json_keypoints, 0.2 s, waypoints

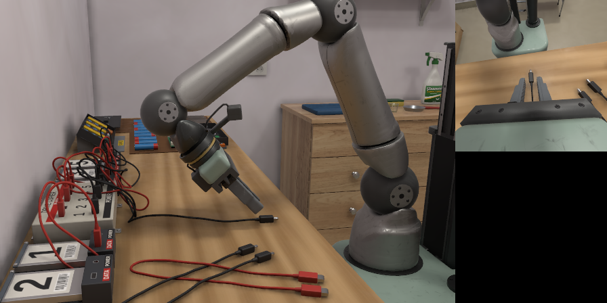R 357 102 39, -68 3 -73, 5 100 0, 24. Camera 538 867 335, -17 -95 -25, -99 17 0
{"arm": {"points": [438.6, 98.3, 127.1, 355.7, 80.1, 39.4, 357.8, 123.8, 39.4]}}

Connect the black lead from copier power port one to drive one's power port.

{"arm": {"points": [430.7, 96.8, 111.9, 344.7, 80.0, 27.1, 347.2, 123.6, 27.2]}}
